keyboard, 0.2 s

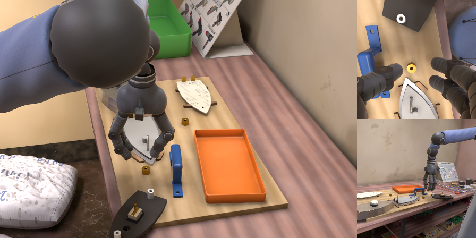R -65 724 1011, -1 100 0, -100 -1 6, 40, tips 0 -32 177, 15 30 178, -15 30 179. Base. Camera 830, 2 53 85, 100 -3 0

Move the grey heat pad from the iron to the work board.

> d2 r1 w46 q7 x6 thumb 0 -2 0 index 0 2 0 middle 0 2 0
